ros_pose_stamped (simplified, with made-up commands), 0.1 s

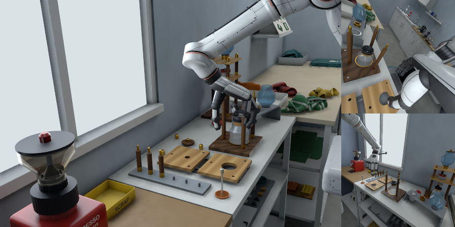R 508 42 181, 0 -1 -100, -77 -63 0, 90, tips 21 11 176, 34 122 178, 9 122 178, -14 57 94, -31 56 84. Base. Camera 121 1099 593, 50 -81 -31, -86 -51 -5
pose: {position: {x: 0.5085, y: 0.0420, z: 0.1807}, orientation: {x: 0.904, y: -0.428, z: 0.001, w: 0.002}}
gripper: {position: 0.0901}
thumb: {thumb_x: 0.0211, thumb_y: 0.0106, thumb_z: 0.1765}
index: {index_x: 0.0335, index_y: 0.1218, index_z: 0.1782}
middle: {middle_x: 0.0090, middle_y: 0.1222, middle_z: 0.1780}
ring: {ring_x: -0.0139, ring_y: 0.0575, ring_z: 0.0936}
little: {little_x: -0.0306, little_y: 0.0559, little_z: 0.0843}
base: {forward: 0.0000, left: 0.0000, turn_left: 0.000}

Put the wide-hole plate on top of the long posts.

pose: {position: {x: 0.5144, y: 0.0555, z: 0.1439}, orientation: {x: 0.958, y: -0.285, z: 0.000, w: -0.001}}
gripper: {position: 0.0904}
thumb: {thumb_x: 0.0216, thumb_y: 0.0100, thumb_z: 0.1767}
index: {index_x: 0.0335, index_y: 0.1220, index_z: 0.1782}
middle: {middle_x: 0.0091, middle_y: 0.1223, middle_z: 0.1780}
ring: {ring_x: -0.0140, ring_y: 0.0578, ring_z: 0.0934}
little: {little_x: -0.0303, little_y: 0.0559, little_z: 0.0844}
